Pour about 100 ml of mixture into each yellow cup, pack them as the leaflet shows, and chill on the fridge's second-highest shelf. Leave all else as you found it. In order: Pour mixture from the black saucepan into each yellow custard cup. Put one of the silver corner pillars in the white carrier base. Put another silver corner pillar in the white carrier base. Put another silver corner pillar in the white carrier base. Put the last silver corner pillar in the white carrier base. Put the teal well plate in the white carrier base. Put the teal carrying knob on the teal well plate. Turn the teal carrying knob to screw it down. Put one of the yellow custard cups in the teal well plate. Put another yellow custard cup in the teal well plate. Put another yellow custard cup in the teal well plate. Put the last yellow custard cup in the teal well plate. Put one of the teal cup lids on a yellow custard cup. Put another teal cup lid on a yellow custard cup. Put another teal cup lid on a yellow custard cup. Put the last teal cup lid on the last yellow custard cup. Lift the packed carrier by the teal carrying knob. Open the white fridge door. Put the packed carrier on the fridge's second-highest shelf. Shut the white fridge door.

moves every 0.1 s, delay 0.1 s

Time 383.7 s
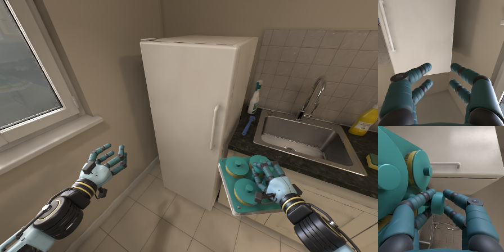C534 R565604338484514598498401514011t519484631i519511630m481511629r481481631e608603215 L436591344517500599401500517034t519525631i519475631m481475631r481525631e387597224 E500534

B504504495
B504504496
B503503496
B503503496
B503503496
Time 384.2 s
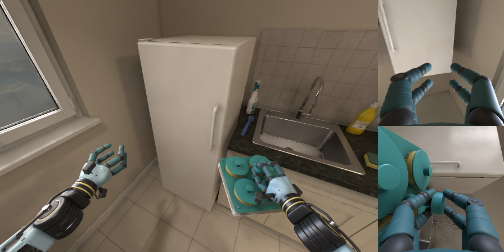C534 R565604338484514598498401514011t519484631i519511630m481511629r481481631e608603215 L436591344517501599401500517034t519525631i519475631m481475631r481525631e387597224 E500534

B503503496
B503503496
B503503497
B503503497
B502503498
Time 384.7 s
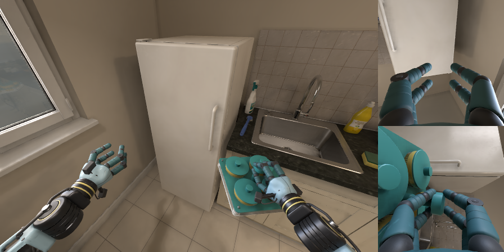C534 R565604338484514598498401514011t519484631i519511630m481511629r481482631e608603215 L436591344517500599401500517034t519525631i519475631m481475631r481525631e387597224 E500534

B502502498
B501502498
B501501498
B501501498
hold
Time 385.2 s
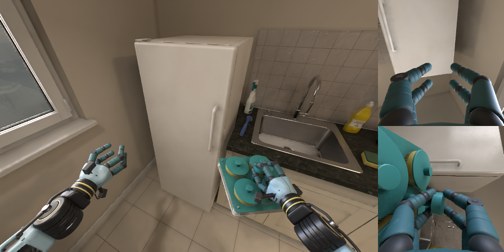C534 R565604338484514598498401514011t519484631i519511630m481511629r481482631e608603215 L436591344517500599401500517034t519525631i519475631m481475631r481525631e387597224 E500534

B501501499
hold
B502502498
B507507492
B516517480
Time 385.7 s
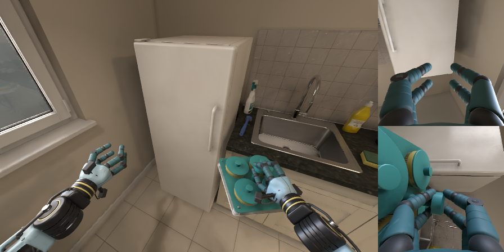C534 R565604338484514598498401514011t519484631i519511630m481511629r481481631e608603215 L436591344517500599401500517034t519525631i519475631m481475631r481525631e387597224 E500534

B527527467
B536536457
B542542451
B545544447
B544543447
